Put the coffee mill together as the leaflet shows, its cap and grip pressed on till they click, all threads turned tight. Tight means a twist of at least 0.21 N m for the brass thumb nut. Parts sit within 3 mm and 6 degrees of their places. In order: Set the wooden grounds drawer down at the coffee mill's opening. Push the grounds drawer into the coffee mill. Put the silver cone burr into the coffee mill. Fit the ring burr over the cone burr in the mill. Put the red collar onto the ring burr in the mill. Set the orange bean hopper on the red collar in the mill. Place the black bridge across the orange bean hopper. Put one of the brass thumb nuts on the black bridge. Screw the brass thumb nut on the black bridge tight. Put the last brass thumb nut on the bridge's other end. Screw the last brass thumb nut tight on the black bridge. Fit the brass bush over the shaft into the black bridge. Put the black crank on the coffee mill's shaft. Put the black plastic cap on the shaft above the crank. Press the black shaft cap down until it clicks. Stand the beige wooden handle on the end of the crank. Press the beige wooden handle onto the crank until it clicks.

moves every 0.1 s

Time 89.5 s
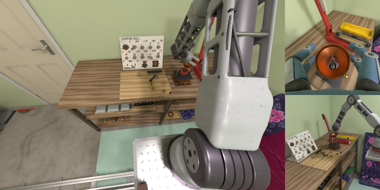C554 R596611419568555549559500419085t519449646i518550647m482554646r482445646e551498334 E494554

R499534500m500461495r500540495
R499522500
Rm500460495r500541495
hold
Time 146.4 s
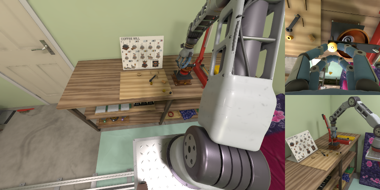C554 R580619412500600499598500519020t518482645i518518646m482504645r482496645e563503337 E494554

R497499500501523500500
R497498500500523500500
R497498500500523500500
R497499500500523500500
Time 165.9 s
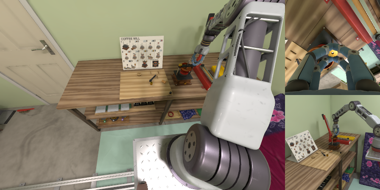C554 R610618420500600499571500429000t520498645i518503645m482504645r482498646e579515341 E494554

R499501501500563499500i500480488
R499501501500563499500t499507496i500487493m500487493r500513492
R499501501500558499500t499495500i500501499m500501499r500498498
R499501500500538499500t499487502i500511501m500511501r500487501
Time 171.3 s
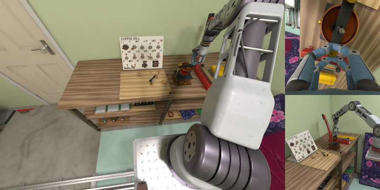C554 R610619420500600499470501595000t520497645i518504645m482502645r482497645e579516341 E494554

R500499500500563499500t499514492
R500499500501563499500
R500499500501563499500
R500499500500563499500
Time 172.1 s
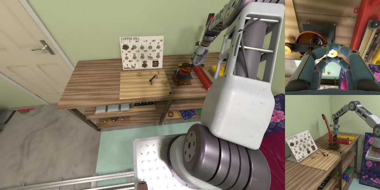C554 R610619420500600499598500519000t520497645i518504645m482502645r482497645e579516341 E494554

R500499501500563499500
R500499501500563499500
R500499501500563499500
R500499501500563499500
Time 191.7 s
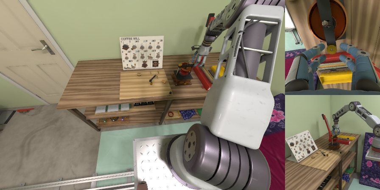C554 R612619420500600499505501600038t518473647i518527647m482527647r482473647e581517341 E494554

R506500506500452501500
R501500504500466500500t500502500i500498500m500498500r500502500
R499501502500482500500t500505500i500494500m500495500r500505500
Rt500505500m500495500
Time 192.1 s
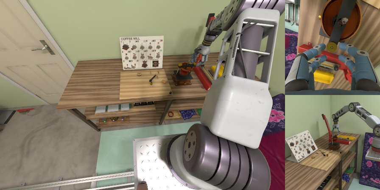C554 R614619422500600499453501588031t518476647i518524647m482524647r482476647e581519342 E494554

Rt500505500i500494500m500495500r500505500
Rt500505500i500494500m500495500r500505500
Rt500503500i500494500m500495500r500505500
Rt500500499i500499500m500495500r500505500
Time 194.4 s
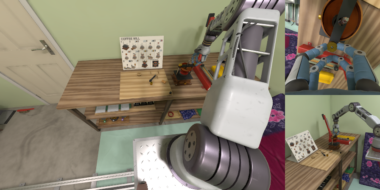C554 R614619422500600499454501589020t519481645i518517645m482504644r482495644e581519342 E494554

hold
hold
R500497499500509500500
R500497498500518500500
R500497497500523500500
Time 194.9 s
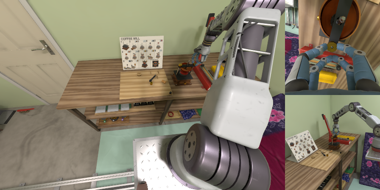C554 R614619421500600499464501593020t519481645i518517645m482504644r482495644e581518342 E494554

R500497497500525500500
R500497497500525500500
R500497497500525500500
R499497497500525500500
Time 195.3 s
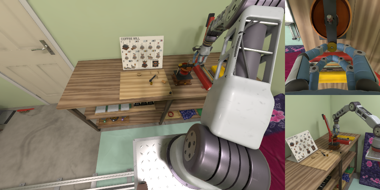C554 R614619420500600499497501600019t518481645i518517645m482504644r482495644e581517341 E494554

R499497497500523500500
R499497498500515500500
hold
hold
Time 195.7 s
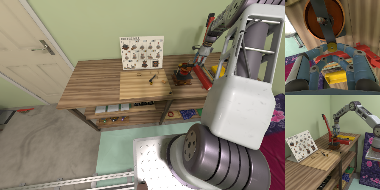C554 R614619419501600499518500598019t518482645i518517645m482504644r482495644e581516340 E494554

R499497499500510501500
R499497498500518501500
R499497498500515500500
hold
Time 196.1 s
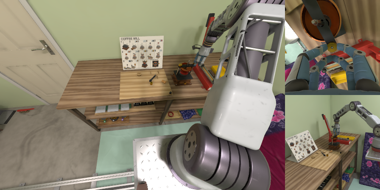C554 R614619418500600499533501594019t517482645i518517645m482504644r482495644e581516340 E494554

hold
hold
R500500500500500500500
hold
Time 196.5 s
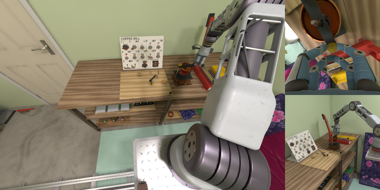C554 R614619418501600499533500595019t517482645i518517645m482504644r482495644e581516340 E494554

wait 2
Rt501526487i500463479m500467476r500534476
Rt500505498i500492498m500493497r500507497
Rt500499500i500500501m500501500r500499500
Ri500500499m500501500r500498500
Rt500500499i500500499m500501499
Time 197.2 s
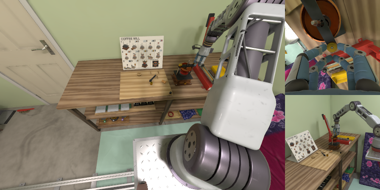C554 R614619418501600499533500594024t517479646i518519647m482506645r482493645e581516340 E494554

Rt500500499i500500499m500501499r500499499
Rt500497500i500503500m500503500r500497500
Rt501491501i500508500m500511501r500489501
Rt501490501i500509500m500516501r500484501
Rt501494501i500505500m500516501r500484501
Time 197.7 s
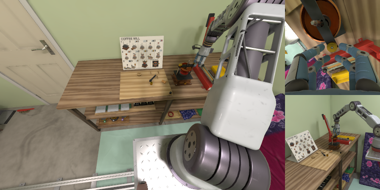C554 R614619418501600499534500594039t518471646i518526646m482516646r482483646e581516340 E494554

Rt500499501r500490501
Ri500499501
Rt500502500
Rt500503500
hold
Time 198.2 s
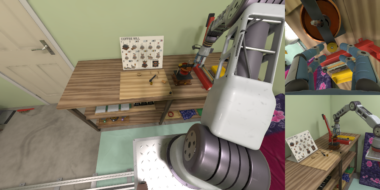C554 R614619418501600499534501594039t518472647i518527647m482526646r482474647e581516340 E494554

hold
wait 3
R500501500500501501500
hold
hold
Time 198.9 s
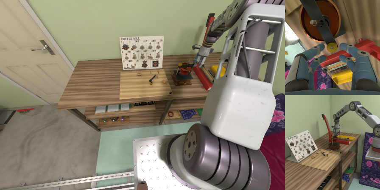C554 R614620418500600499534501594038t518473647i518527647m482526646r482474647e581516340 E494554

hold
R500487500
R497473500t500501500i500499499r500501500
R485464498502501501500i500499500
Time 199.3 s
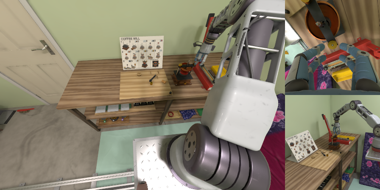C554 R613614418500600499534501594038t518473647i518527647m482526646r482474647e581514339 E494554

R471467494503503503500
R455474489505505504500
R445482487507506505500
R440488485507506506500
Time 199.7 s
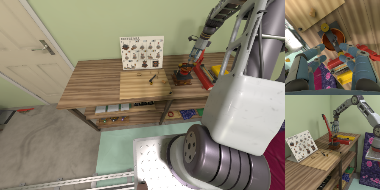C554 R593603414494599508541495591036t518473647i518526647m482526646r482474647e572499331 E494554

R440492484507507506500
R439496484507507506500
R439498484507507505500
R440504485505507505500
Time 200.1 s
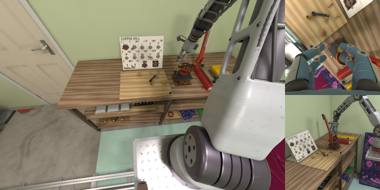C554 R571601409489598518549490586036t518473647i518526647m482526646r482474647e561487322 E494554

R441511485504506505500
R446523486502506505500
R451534488500505504500
R459545491497504503500
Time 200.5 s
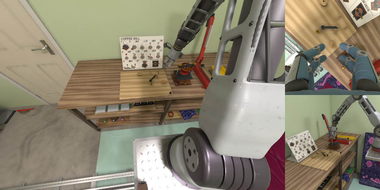C554 R546612403484596522558491581036t518473647i518526647m482526646r482474647e552485321 E494554

R465550492496503503500
R469554493495503502500
R470554493495503501500
R471554493496503500500
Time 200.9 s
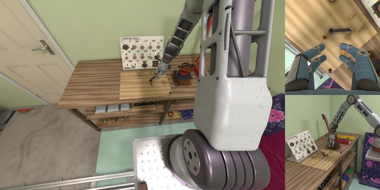C554 R533634400483597516562498579036t518473647i518526647m482526646r482474647e545496333 E494554

R473551493497502500500
R478542495498501500500
R484530496498501500500
R491516497
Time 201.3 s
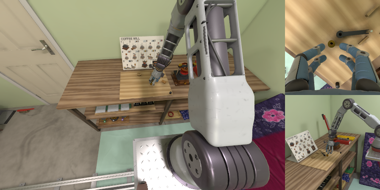C554 R525650398484598512563501577036t518473647i518526647m482526646r482474647e539507342 E494554

hold
hold
hold
R500506501
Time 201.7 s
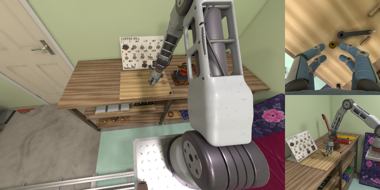C554 R524651398484598513563501577036t518473647i518526647m482526646r482474647e539508342 E494554

R500513501501501500500
R500517501
R500515499
R500510500
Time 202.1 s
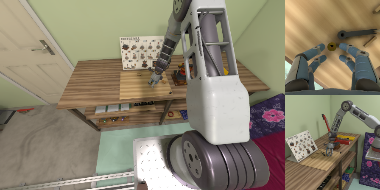C554 R524657398484598514564500577036t518473647i518526647m482526646r482474647e538512345 E494554

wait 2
Rt500502500i500497500m500499500r500502500
Rt500505500i500494500m500495500r500505500
Rt500505500m500492500
Rt500505500i500494500m500494500r500505500
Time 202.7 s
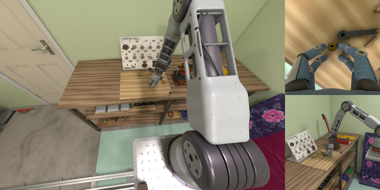C554 R524658398484598514564500577028t518478647i518521647m482522646r482478647e538513345 E494554

Rt500505500i500495500m500496500r500505500
Rt500505500m500496500r500505500
Rt500504499i500494498m500495499r500505499
Rt500507497i500487495m500490496r500510496
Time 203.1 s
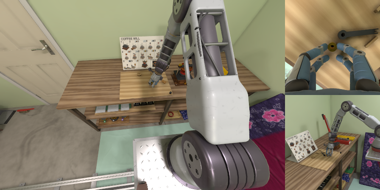C554 R524658398484598514564500577021t518482647i518519647m482517646r482484646e538513345 E494554

Rt500511495i500482492m500486494r500514494
Ri500483493r500511495
Rt500512495i500483493m500492497r500507497
Rt500508498i500488497m500500501r500500501
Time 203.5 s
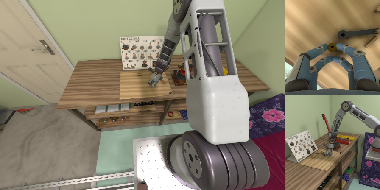C554 R524658398484598514564500577018t518482646i518517646m482506642r482494642e538513345 E494554

Rt500505499i500492498m500504503r500496502
Rm500504502
hold
R500498500t500505498i500493498m500502501r500497501
R500487500m500502501
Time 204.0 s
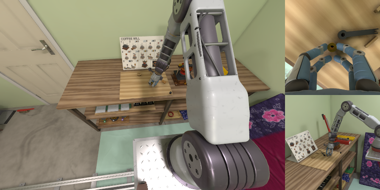C554 R524657398484598514564500577019t518482647i518517647m482510644r482490644e538513345 E494554

R503474501500501500500
R517464503500506500500
R532460505500512500500t500506498i500491497m500498499r500502500
R545461506500518500500t500508498i500489496m500496498r500504499
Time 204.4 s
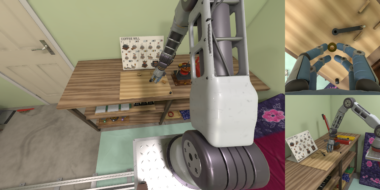C554 R531644399485598515570500571019t518482647i518517647m482511645r482489645e542503339 E494554

R550463507500521499500t500509497i500487495m500495498r500505498
R554465507499522499500t500510497i500486495m500495498r500505498
R554465507499521500500t500509497
R554466508500521500500i500487495m500499499r500501499
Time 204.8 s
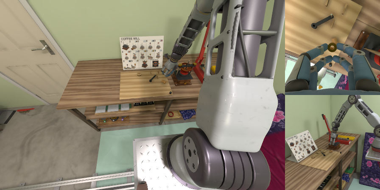C554 R553629402490598518588500547018t518482647i518517647m482507643r482493643e553494331 E494554

R553466508500522499500t500506497i500490496m500502500r500498500
R553465508500522499500t500505498i500492497m500503501r500496501
R553465508500521499500m500503501
R551467507500520499500t500509497i500488496m500498500r500502500
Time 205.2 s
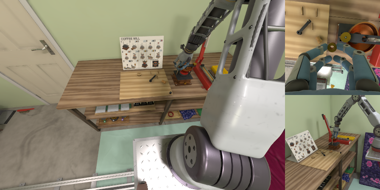C554 R575615405496598521598500518019t518482647i518517647m482509644r482490644e562489324 E494554

R547470506500519499500t500512495i500483493m500493497r500508497
R540475505500516500500m500492497
R530480505500513500500t500512496i500482494r500506498
R517489503i500483494m500496498r500504498
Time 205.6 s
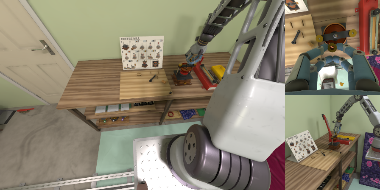C554 R592604407501598521600500494018t518483646i518517646m482506643r482494643e567488321 E494554

Rt500511496i500484494
Rt500510497i500486495m500498500r500502500
Rt500508498i500488496m500501501r500499501
R500500501t500506498i500490497m500503501r500498501
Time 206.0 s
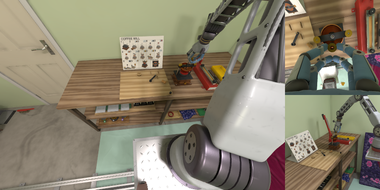C554 R593603407502598521600500493018t518482647i518517647m482507643r482493643e568488321 E494554

R501500507t500505498i500492497m500504501r500496501
R501501513i500494498m500504501r500495501
R501501516t500504499m500504502r500495502
R501501515501501499500t500505498m500502501r500498501
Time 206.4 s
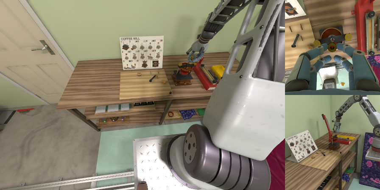C554 R594603411502598521600500493019t518482647i518517647m482511645r482488645e568490323 E494554

R501501510t500507497i500489496m500497499r500504499
R500500504501500500500r500504498
hold
Rt500508498i500488496m500497499r500502499
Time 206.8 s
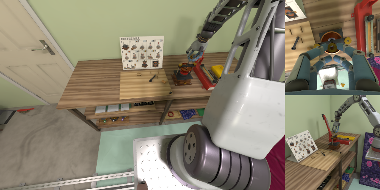C554 R594603414502598522600499492019t518482646i518517647m482509644r482491644e568491325 E494554

R500501500t500509497i500486495m500496499r500504499
R500503500
R500505500i500488496m500499500r500501500
R500506500t500507498i500491497m500502501r500498501
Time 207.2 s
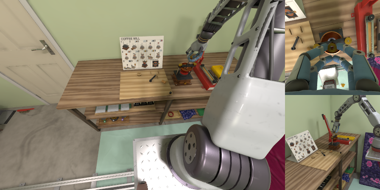C554 R594605414502598522600500492018t518482647i518517647m482507644r482493643e569492325 E494554

R500505500t500505498i500492498m500504501r500496501
R500505500i500494498m500505501r500495501
R500506500t500504499r500496501
R500506500
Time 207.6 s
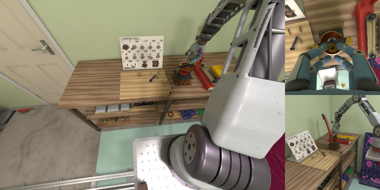C554 R594607414502598522600500492019t518482647i518517647m482512645r482488645e569493326 E494554

R500506500t500507498i500489496m500497499r500503499
R500505500t500509497i500487496m500494498r500506498
R500506500t500507497i500491497m500498499r500502499
R500506500t500505498i500494498m500502501r500498501
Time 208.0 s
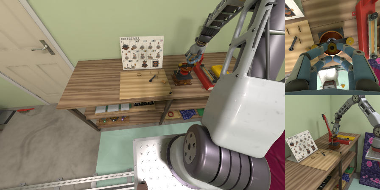C554 R594609414502598522600500492018t518482647i518517647m482508644r482492643e569494327 E494554

R500506500
R500506500i500493498
R500506500
R500506500
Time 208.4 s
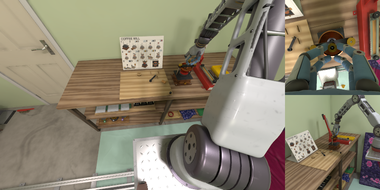C554 R594612414502598522600500492019t518482647i518517647m482511645r482489645e570495328 E494554

R500505500
R500505500
R500506500
R499506500
